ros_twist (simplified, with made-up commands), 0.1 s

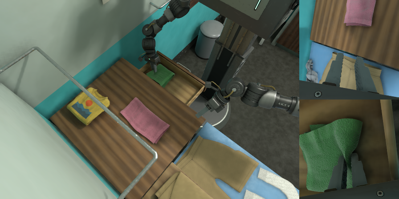R 264 -330 692, 12 36 -92, 3 -93 -36, 10. L 450 150 979, 63 -23 -74, -77 -2 -64, 22. Base. Camera 881 259 1882, -32 -33 -89, -70 71 -2

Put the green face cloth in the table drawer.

right_twist: {linear: {x: 0.000, y: 0.001, z: 0.000}, angular: {x: -0.09, y: 0.00, z: 0.00}}
right_gripper: {position: 0.028}
left_twist: {linear: {x: 0.000, y: 0.000, z: 0.000}, angular: {x: 0.00, y: 0.00, z: 0.00}}
left_gripper: {position: 0.022}
cmd_vel: {linear: {x: 0.000, y: 0.000}, angular: {z: 0.00}}
